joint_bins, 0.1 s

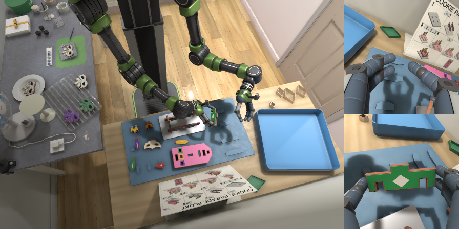R joints -36 23 74 52 -82 27, 532 277 121, 39 73 -55, 92 -31 25, 108, tips 0 -64 146, 12 61 147, -12 61 147. L joints 39 11 99 80 -90 58, 616 403 214, 84 -15 -52, 5 -93 36, 20, tips 0 19 145, 12 -18 147, -12 -18 147. Torso joints 703. Base. Camera 904 -37 1172, -38 8 -92, 23 97 -1

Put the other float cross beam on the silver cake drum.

132 131 124 128 122 110 188 128 128 128 128 128 128 128 128 128 127 121 136 130 121 130 41 128 128 128 128 128 128 128 128 128 128 128 128 128
